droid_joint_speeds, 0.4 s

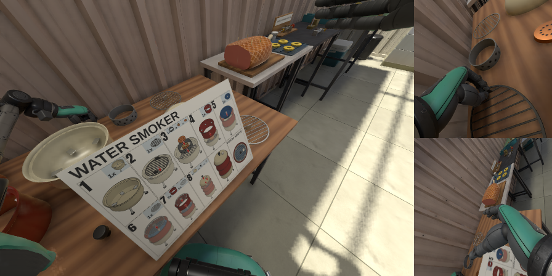R joints 71 60 -20 138 -118 67 -50, 489 -100 436, 39 91 -16, 89 -41 -18, 96, tips 15 -12 123, 21 106 124, 4 106 125, -13 107 122, -28 104 102. L joints 44 58 0 51 77 -74 -57, 540 617 25, 0 1 -100, -93 36 0, 0, tips 15 -41 124, 24 -52 125, 7 -53 125, -10 -40 64, -21 -40 58. Torso joints 155. Base. Head 10 36. Camera 191 15 449, 64 14 -76, 16 -99 -4

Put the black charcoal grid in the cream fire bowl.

[0.00, 0.00, 0.00, 0.00, 0.00, 0.00, 0.00, 0.00, 0.000, 0.000, 0.000, 0.000, 0.000, 0.000, 0.000, 0.000, 0.000, 0.000, 0.000, 0.000, 0.000, 0.000, 0.000, 0.01, 0.05, 0.02, 0.08, 0.01, -0.07, 0.07, 1.00, 0.002, -0.010, -0.008, -0.003, 0.009, -0.005, 0.000, 0.008, -0.005, 0.000, 0.000, -0.010, 0.001, 0.001, -0.008, 0.000, 0.000, 0.000, 0.000, 0.00, 0.00]
